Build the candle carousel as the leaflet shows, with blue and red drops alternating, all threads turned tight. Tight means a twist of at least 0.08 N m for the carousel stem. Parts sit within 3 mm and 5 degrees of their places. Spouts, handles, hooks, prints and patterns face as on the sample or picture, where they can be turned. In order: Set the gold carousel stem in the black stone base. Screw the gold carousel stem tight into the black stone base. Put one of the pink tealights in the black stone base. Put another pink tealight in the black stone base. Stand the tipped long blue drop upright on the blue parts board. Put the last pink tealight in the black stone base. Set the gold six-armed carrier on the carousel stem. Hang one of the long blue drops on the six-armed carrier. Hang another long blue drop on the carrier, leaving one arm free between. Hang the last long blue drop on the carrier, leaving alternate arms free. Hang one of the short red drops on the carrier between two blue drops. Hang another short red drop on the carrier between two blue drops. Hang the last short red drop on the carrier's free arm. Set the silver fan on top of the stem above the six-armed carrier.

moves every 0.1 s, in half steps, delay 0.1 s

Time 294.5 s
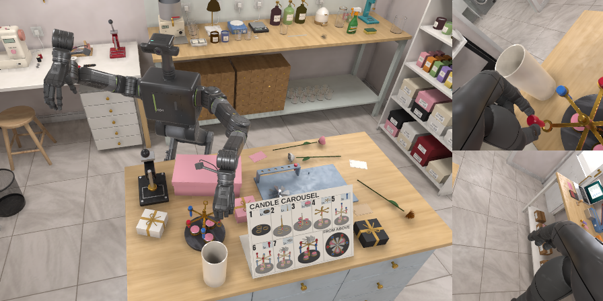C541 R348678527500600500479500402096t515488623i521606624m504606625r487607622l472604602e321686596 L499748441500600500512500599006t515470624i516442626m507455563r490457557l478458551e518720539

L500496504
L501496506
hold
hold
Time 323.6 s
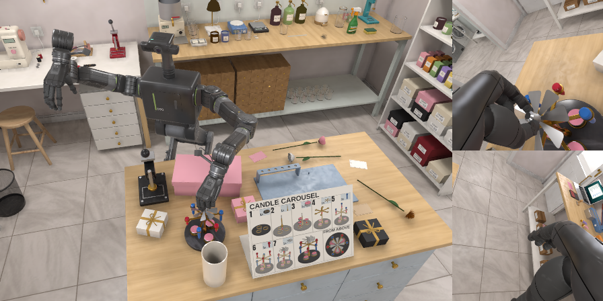C541 R348678527500600500479500402096t515488623i521606624m504606625r487607622l472604602e321685596 L485747451498600496549505587001t515464624i515439625m507455563r490457556l478458551e527720543

hold
L499498503500506500500t501485495i503517494r500499500
L499498503500512500500
L501498502500518500500
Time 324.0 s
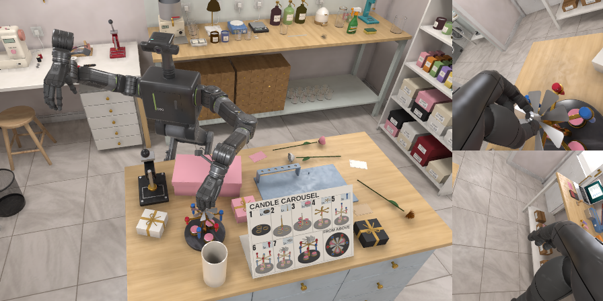C541 R348678527500600500479500402096t515488623i521606624m504606625r487607622l472604602e321685596 L486747451498600496552505585002t515464624i516439625m507455563r490457556l478458551e526720543

L499498503500524500500
L499496503500522500500
L499496503500516500500
L501498502500510500500
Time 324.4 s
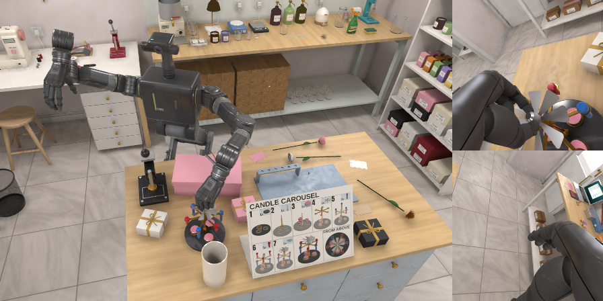C541 R348678527500600500479500402096t515488623i521606624m504606625r487607622l472604602e321685596 L486747451497600497564505577002t515464624i516439625m507455563r490457556l478458551e524720542

hold
hold
hold
L499498503500498500500t501492498i501509498
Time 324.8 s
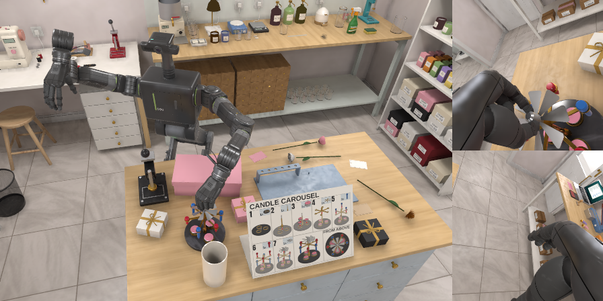C541 R348678527500600500479500402096t515488623i521606624m504606625r487607622l472604602e321685596 L486747451497600497566505575002t515464624i516439625m507455563r490457556l478458551e523720541

L499498503500496500500t501500500i500501500
Lt500501500i500499500
Lt500501500i500498500
Lt500502500i500498500
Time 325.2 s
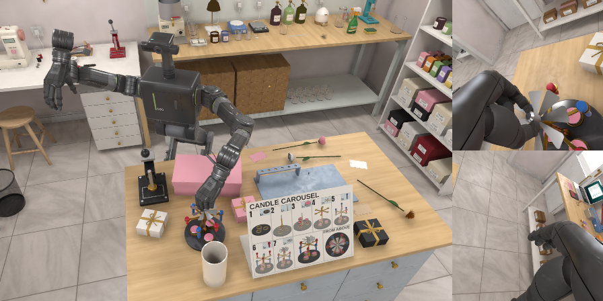C541 R348678527500600500479500402096t515488623i521606624m504606625r487607622l472604602e321685596 L486747451497600497565505576004t515466624i516438625m507455563r490457556l478458551e523720541

Lt500503500i500498500
Lt500510500i500492500m500500503r500502503l500501503
L499494503t500513500i500489500m500500505r500501503
L499484503i500491500m500500506r500502507l501502506
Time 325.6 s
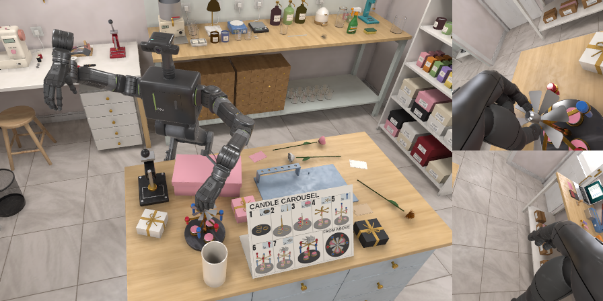C541 R348678527500600500479500402096t515488623i521606624m504606625r487607622l472604602e321685596 L486747451497600497565505576013t515472624i515432626m507455564r490458557l478459552e523720541

L501470502m500500506r500500504l500501503
L505460504501494502500m500500505r500500504l500500503
L513456507502486504500m500501505r500500502l500500502
Re501500502 L523452510505478506500r500500502e509472509
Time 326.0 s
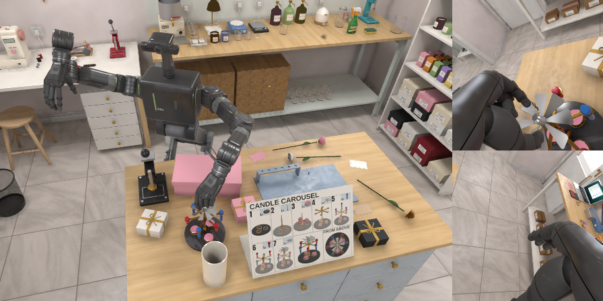C541 R348678527500600500479500402096t515488623i521606624m504606625r487607622l472604602e321685596 L486741451496600497562505578024t515480624i515426625m507456572r490458563l478460557e522718541

Re504504495 L532448513509472509500r500500502
L536446513510468511500r500500501l501500501
L536448513508466511500r500501501
L536454513508466511500r500501501
